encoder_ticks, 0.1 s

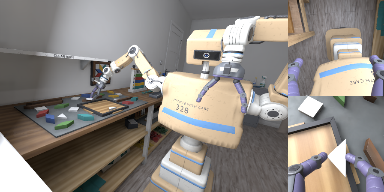R joints 27 137 -92 94 11 33 -159, 152 -743 842, 48 -16 -86, -31 -95 1, 34, tips 0 -25 146, 0 26 147. L joints 162 13 -92 109 -74 65 -74, 228 97 1032, 0 0 -100, -1 -100 0, 126, tips 0 75 146, 0 -74 147. Torso joints 318. Base. Camera 779 104 1145, -83 -51 -24, -54 83 11
2357,3607,1002,3117,2172,2426,244,34,0,-25,146,0,26,147,3891,2193,1006,3292,1209,2788,1202,126,0,75,146,0,-74,147,318,0,0,2048

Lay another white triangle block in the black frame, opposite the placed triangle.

2339,3581,909,3074,2318,2531,134,19,0,-21,145,0,19,145,3889,2194,1007,3295,1210,2786,1204,126,0,75,146,0,-74,147,319,0,0,2048
